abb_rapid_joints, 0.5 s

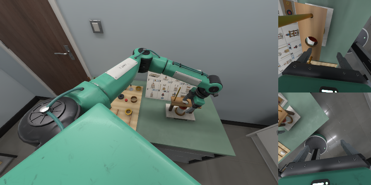R joints 109 64 -94 118 -76 98 -125, 487 -313 1148, 0 0 -100, 0 -100 0, 110. L joints 86 11 -100 81 90 -93 9, 586 22 933, -13 23 -97, -87 -49 0, 88. Torso joints 681. Base. Head 38 49. Camera 117 47 1469, 51 41 -76, 62 -78 0
T_ROB_R: MoveAbsJ [109.3,63.6,-94.1,117.9,-76.2,97.6,-125.2], vmax, fine, tool0;
T_ROB_R: g_MoveTo 110.0;
T_ROB_L: MoveAbsJ [86.1,11.5,-100.1,80.9,90.1,-93.3,9.5], vmax, fine, tool0;
T_ROB_L: g_MoveTo 88.5;
Set_torso [681.3];
Set_base [0.0,0.0,0.0];
Set_head [38.3,48.9];

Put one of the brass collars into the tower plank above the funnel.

T_ROB_R: MoveAbsJ [109.1,63.6,-94.2,118.0,-76.5,97.4,-125.0], vmax, fine, tool0;
T_ROB_L: MoveAbsJ [88.4,16.3,-99.1,94.8,92.2,-93.6,18.1], vmax, fine, tool0;
T_ROB_L: g_MoveTo 85.5;
Set_torso [683.7];
Set_base [-0.1,0.0,0.0];
